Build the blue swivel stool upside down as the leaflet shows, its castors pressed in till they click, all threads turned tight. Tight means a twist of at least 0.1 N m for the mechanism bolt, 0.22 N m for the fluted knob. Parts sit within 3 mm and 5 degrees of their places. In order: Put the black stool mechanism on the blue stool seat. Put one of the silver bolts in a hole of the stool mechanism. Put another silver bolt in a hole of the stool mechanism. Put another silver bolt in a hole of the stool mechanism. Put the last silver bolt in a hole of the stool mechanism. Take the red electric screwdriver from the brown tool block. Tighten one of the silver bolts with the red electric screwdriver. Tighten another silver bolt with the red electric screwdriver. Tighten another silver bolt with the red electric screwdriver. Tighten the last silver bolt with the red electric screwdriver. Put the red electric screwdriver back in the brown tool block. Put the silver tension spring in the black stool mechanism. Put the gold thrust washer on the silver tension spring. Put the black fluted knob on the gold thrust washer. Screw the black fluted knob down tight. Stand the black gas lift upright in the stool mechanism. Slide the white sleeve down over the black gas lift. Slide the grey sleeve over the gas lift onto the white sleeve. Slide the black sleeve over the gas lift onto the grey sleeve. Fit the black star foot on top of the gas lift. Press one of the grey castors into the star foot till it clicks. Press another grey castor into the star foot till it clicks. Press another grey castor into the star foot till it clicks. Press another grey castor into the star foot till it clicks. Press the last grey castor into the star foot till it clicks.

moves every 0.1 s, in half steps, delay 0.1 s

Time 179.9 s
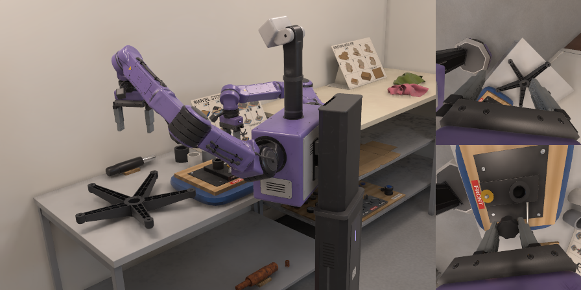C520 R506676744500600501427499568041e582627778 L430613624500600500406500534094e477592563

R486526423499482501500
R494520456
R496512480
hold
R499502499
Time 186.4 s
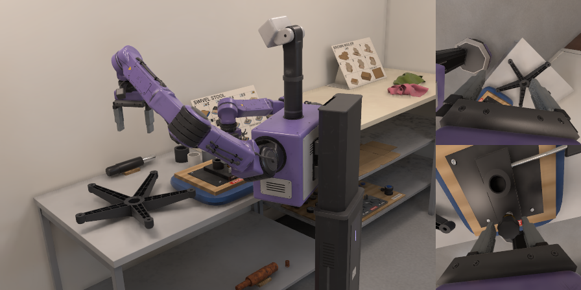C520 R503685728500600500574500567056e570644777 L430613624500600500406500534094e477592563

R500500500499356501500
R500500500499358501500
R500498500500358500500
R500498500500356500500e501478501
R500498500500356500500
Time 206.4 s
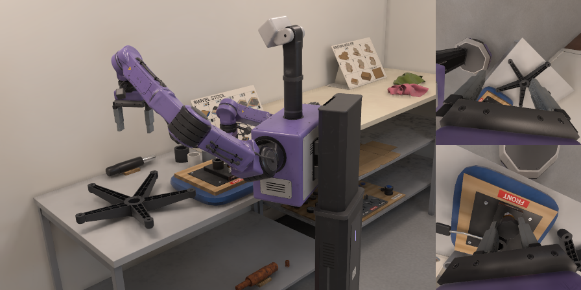C520 R503685728500600500468500405042e567664771 L430613624500600500406500534094e477592563

hold
R499500499499500501514
hold
hold
hold
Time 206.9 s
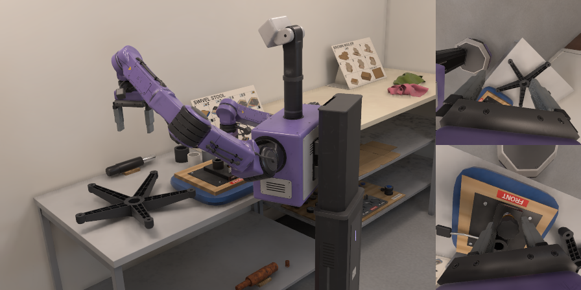C520 R503685728500600499466499406056e567665771 L430613624500600500406500534094e477592563

R501500501500488500500
R501500501500446500500
R501500501501402501500
R500500500501370501500
R500500500501358501500e508444521
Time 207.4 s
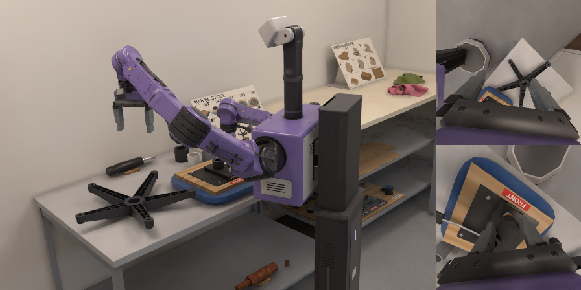C520 R503685728500600499501499400056e568663772 L430613624500600500406500534094e477592563

R500500500500356500500
R500498500500356500500
R500498500500356500500
R500498500500354500500
R500500500500354500500
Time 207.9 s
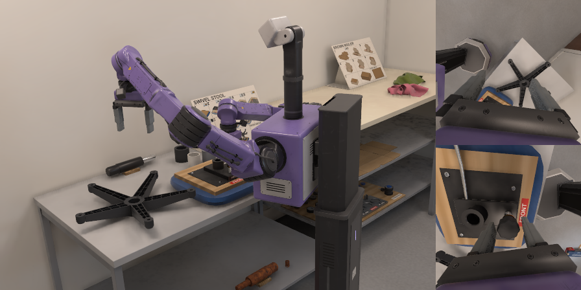C520 R503685728500600500588500452056e569653776 L430613624500600500406500534094e477592563

R500500500500354500500
R500500500499356501500
R500500500499356501500
R500500500499356501500e503474503
R500498500500354500500
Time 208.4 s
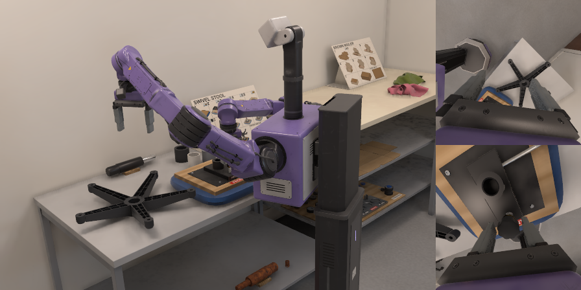C520 R503685728500600499589500545056e570645777 L430613624500600500406500534094e477592563

R500498500501354501500
R500498500501354501500
R500500500499354501500e504480501
R500500500500354500500
R500500500500356500500
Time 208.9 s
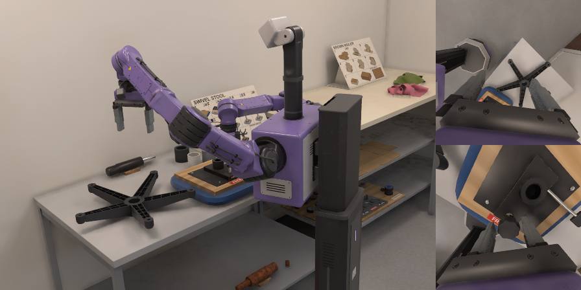C520 R503685728500600500493500600056e571639778 L430613624500600500406500534094e477593563

R500500500500356500500
R500500500499356501500e503484500
R500500500499366501500
R500500500500406500500
R501498501500452500500
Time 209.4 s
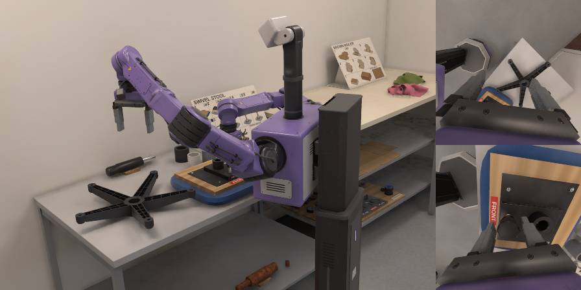C520 R503686728500600499411500545056e571635778 L430613624500600500406500534094e477592563

hold
R500500500
hold
R500500500500500500460
R500500500500500500460
R500500500500500500460
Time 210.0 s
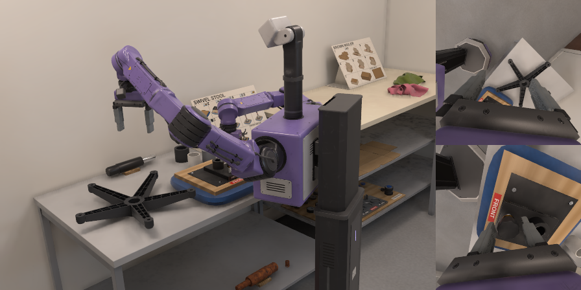C520 R503685728500600499406500533056e571634778 L430613624500600500406500534094e477592563

R500500500500500500490
R500500500500510500490
R500500500500554500490
R500500500500600500500
R500500500500634500500
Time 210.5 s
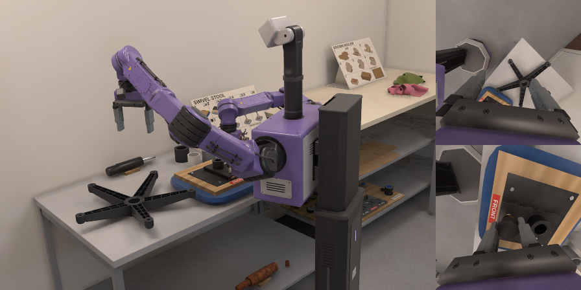C520 R503685728500600499412500548042e571634778 L430613624500600500406500534094e477592563

R500500500500644500500e497526500 Le499500501
R500500500500648500500
R500500500499648499500
R501500499499648499500
R501500499499648499500e499526499
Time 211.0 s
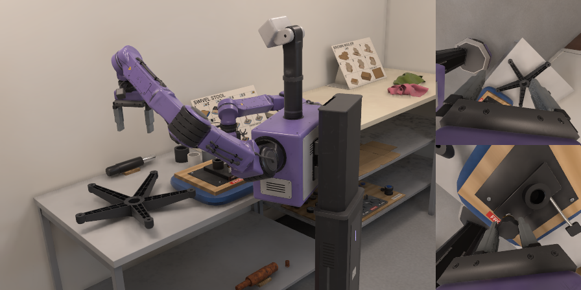C520 R503685728499600500498500600042e571639778 L430613624500600500406500534094e477593563

R501500499499648499500
R501500499499648499500
R501500499499648499500e496530496
R501500499499648499500
R501500499499648499500
